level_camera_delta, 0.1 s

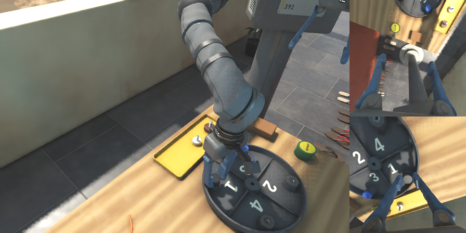R 145 542 378, 0 100 0, -85 0 -53, 28. L 427 296 642, 0 100 0, -86 0 51, 124. Camera 1397, 5 66 75, 100 -7 0

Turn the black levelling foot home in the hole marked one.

R501500500500561500494 L500500500
